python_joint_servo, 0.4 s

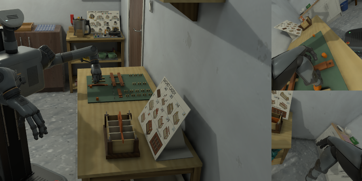R joints 25 65 5 124 62 -98 35, 534 -335 273, 0 0 -100, 100 0 0, 96, tips 17 -13 122, 29 106 123, 6 107 125, -18 107 121. L joints -50 40 63 97 102 -97 -82, 103 636 31, 0 0 -100, -78 62 -1, 20, tips 18 -21 107, 26 -71 109, 6 -44 75, -13 -40 67. Torso joints 540. Base. Camera 1363 -1011 879, -45 80 -40, 87 49 2
right.servo_j([0.439, 1.138, 0.082, 2.166, 1.086, -1.704, 0.616])
right.gripper.move(0.096)
right.move_thumb(0.017, -0.013, 0.122)
right.move_index(0.029, 0.106, 0.123)
right.move_middle(0.006, 0.107, 0.125)
right.move_ring(-0.018, 0.107, 0.121)
left.servo_j([-0.881, 0.700, 1.103, 1.693, 1.778, -1.688, -1.435])
left.gripper.move(0.020)
left.move_thumb(0.018, -0.021, 0.107)
left.move_index(0.026, -0.071, 0.109)
left.move_middle(0.006, -0.044, 0.075)
left.move_ring(-0.013, -0.040, 0.067)
torso.move(0.540)
base.move(0.000, 0.000, 0.000)

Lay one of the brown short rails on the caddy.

left.servo_j([-0.863, 0.687, 1.066, 1.683, 1.752, -1.667, -1.459])
